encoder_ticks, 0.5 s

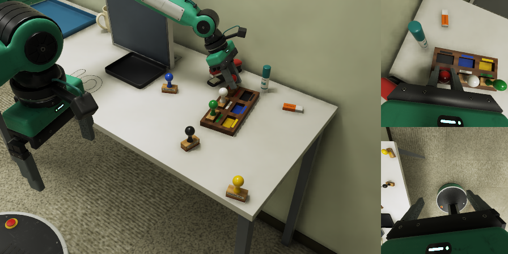R joints 107 12 -89 84 -74 96 -107, 577 36 337, 0 0 -100, 0 -100 0, 110. L joints 89 79 -112 70 108 -38 -17, 612 714 57, 51 -2 -86, -2 -100 1, 26. Torso joints 606. Camera 952 -249 774, -35 66 -67, 89 45 -1
3265,2184,1037,3005,1206,3142,833,110,3055,2944,774,2850,3277,1617,1852,26,606

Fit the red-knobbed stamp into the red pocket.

3265,2183,1037,3003,1206,3142,833,110,3040,2938,775,2841,3289,1629,1842,0,606
